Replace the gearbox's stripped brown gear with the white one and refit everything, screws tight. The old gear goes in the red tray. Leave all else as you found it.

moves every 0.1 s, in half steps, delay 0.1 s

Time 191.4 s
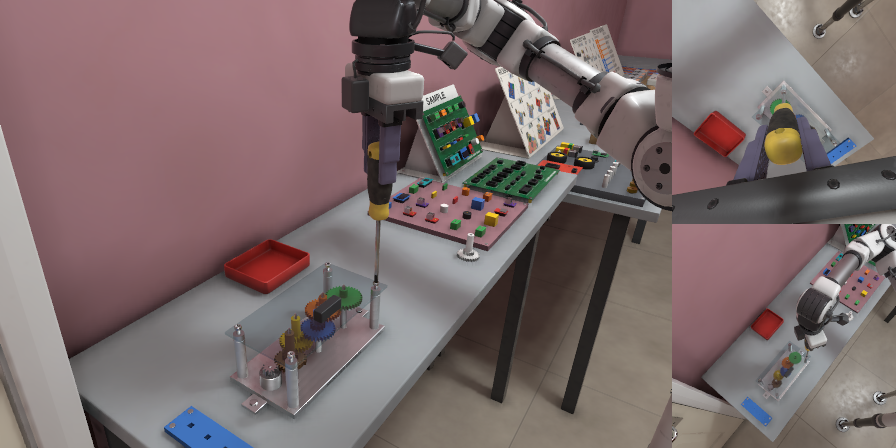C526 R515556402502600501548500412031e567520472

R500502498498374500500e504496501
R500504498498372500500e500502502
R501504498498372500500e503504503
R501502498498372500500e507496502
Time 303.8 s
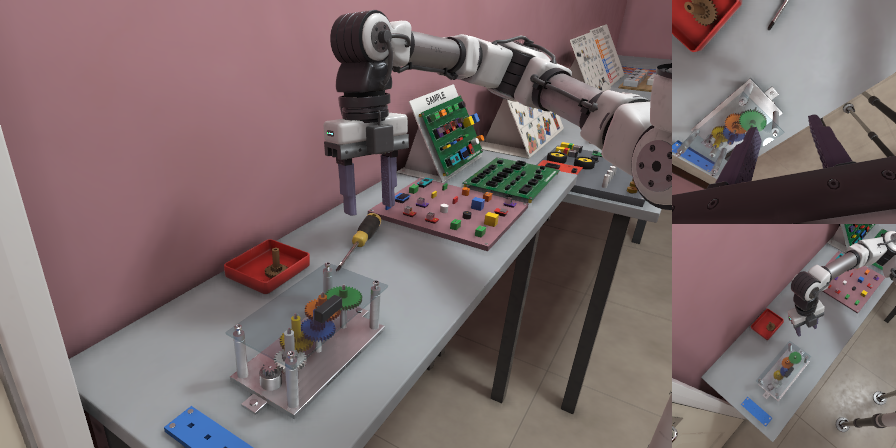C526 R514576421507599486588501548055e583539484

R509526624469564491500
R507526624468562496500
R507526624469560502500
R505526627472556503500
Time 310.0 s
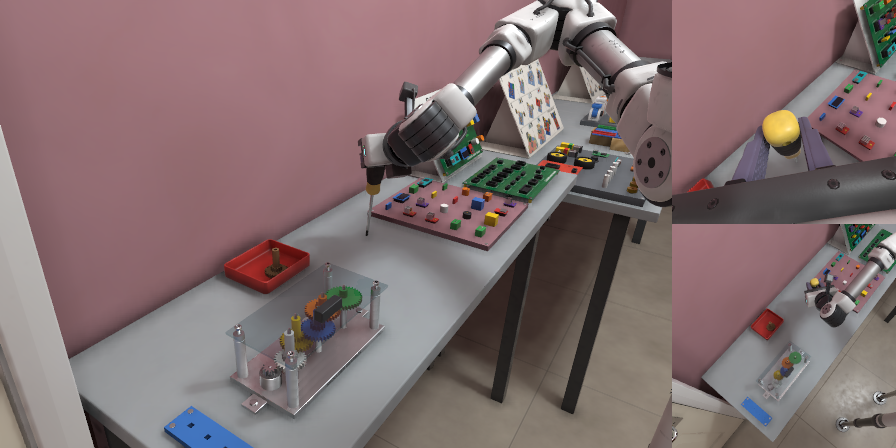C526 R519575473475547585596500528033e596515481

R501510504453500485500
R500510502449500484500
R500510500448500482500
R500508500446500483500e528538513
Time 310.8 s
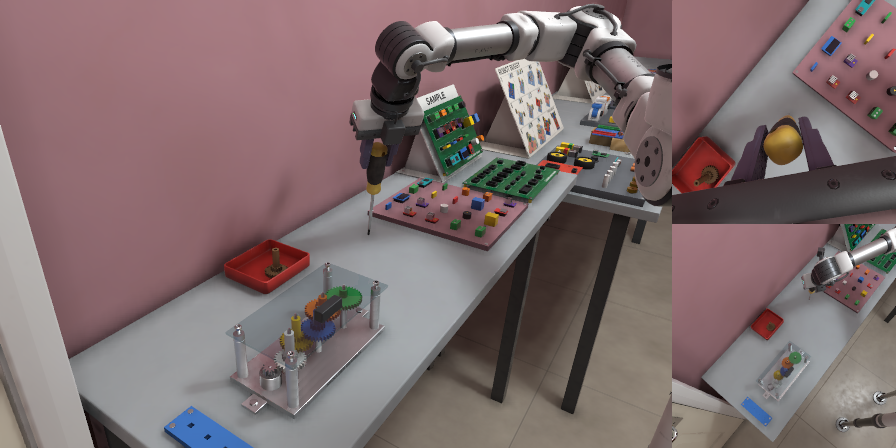C526 R519577473488590543596500527034e609525485

R500506500469500491500
R500506500482500494500
R500504500
hold
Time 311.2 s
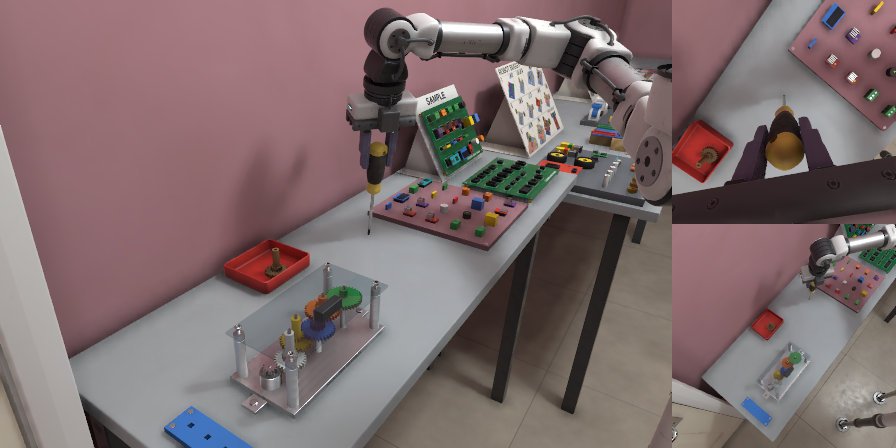C526 R519577473495598519596499527034e609529487

hold
R498504500498500499490
hold
hold
hold
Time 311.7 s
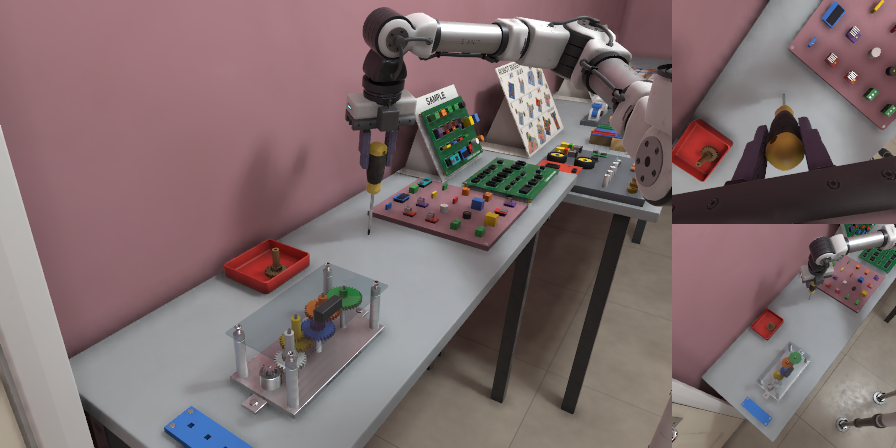C526 R519577473496598517596499528033e609530487

hold
hold
R500482506495482497500
R497458511490462494500
R496432516488452493500
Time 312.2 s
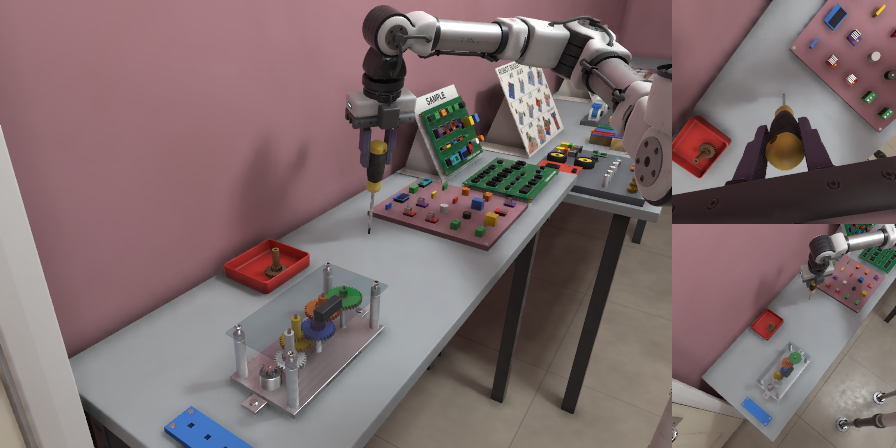C526 R519576474496599515594498535033e609530487

R498418515490452492500e491462490
R498406515490452492500e492442484
R495400512490452494500
R486414485489450497500
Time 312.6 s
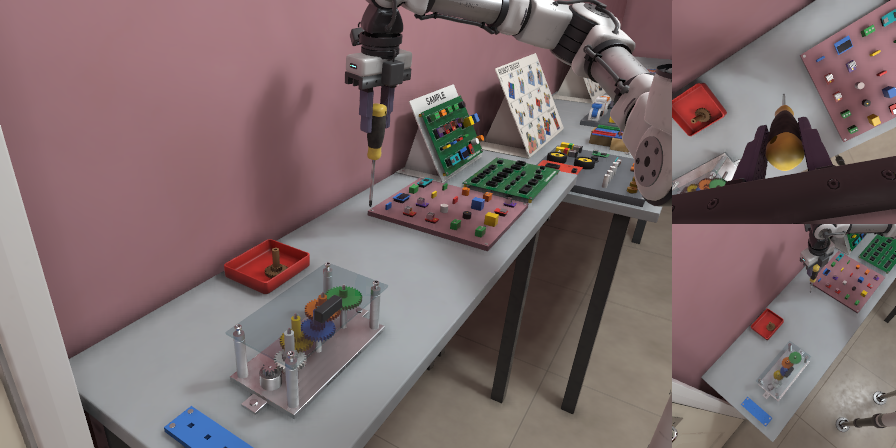C526 R518559477498600507577497564033e608523485

R478438454491450496500
R471468417495450497500
R467490393498452499500
R466504381498452500500
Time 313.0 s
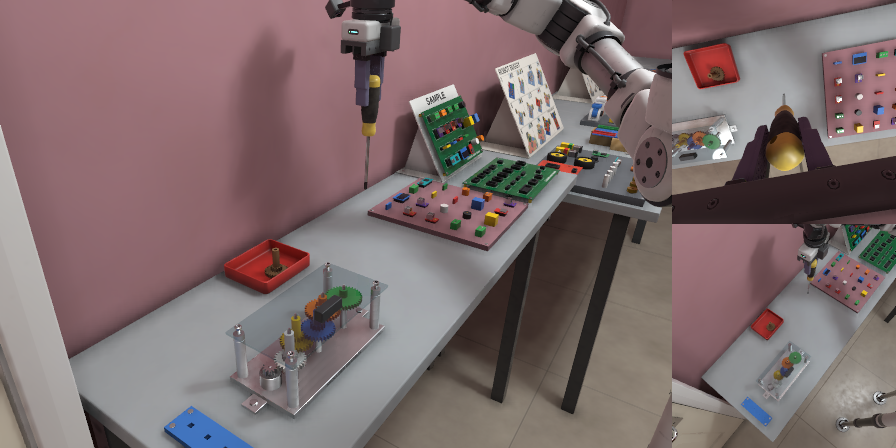C526 R514548465499600501551500586033e601518483

R465506379498452500500
R464506383500452500500
R465506385500452500500
R468506390498450500500
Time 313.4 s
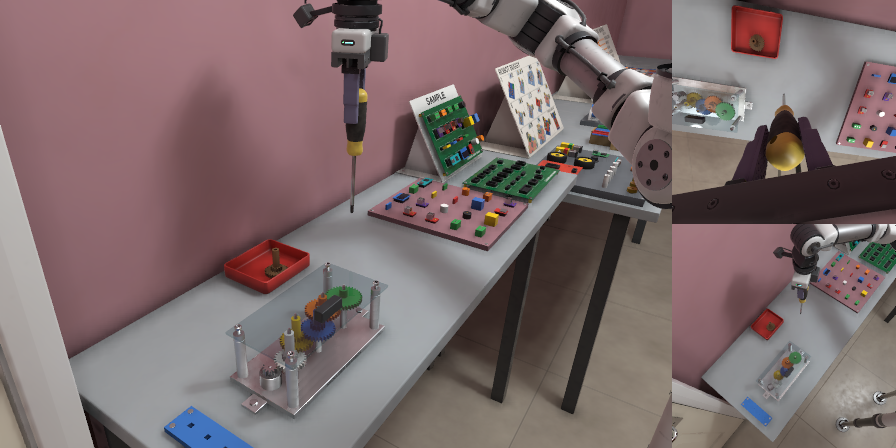C526 R507549442499600501519500598033e588518480

R470504398498450500500
R473504408498452500500
R475506418500452500500
R482518438500452500500
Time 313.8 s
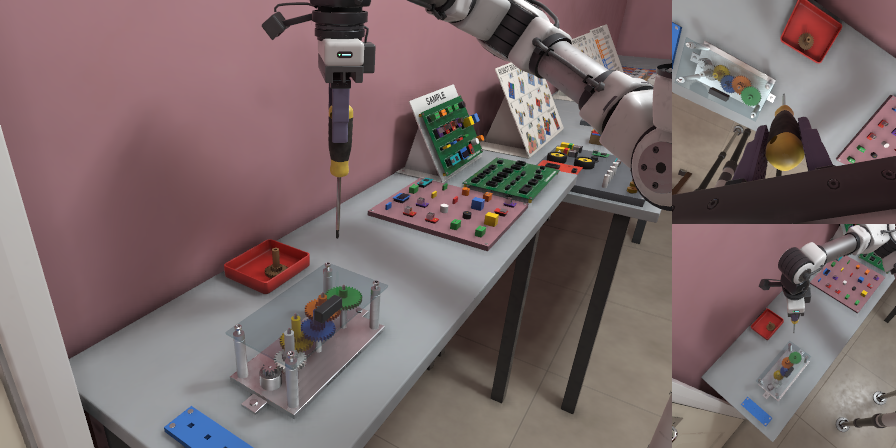C526 R501550422498600499485500599033e573519475

R488528462500454500500
R494524483498470500500
hold
hold
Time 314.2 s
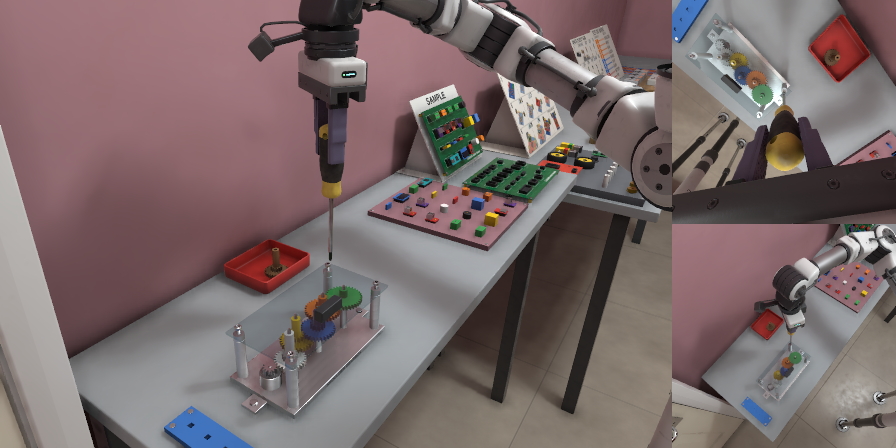C526 R499554415499600499461500592033e566523473

hold
hold
R498502500
R494504501
R494506500
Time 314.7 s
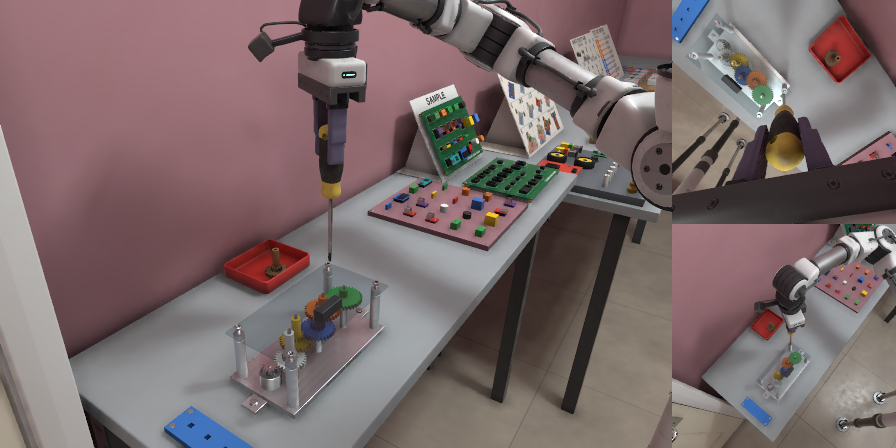C526 R499554415499600499460501592033e566523473

hold
R500506500e504496501
R500510500500508502500
R502508500502548501500
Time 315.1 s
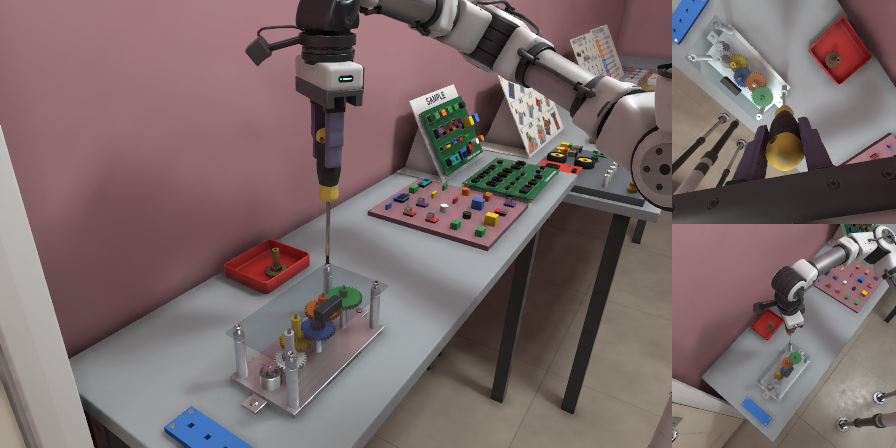C526 R498556415499600499461501592033e565523472

R500504498502592500500
R500506498500620500500
R500506498500626500500
R500506498500626502500e512466491
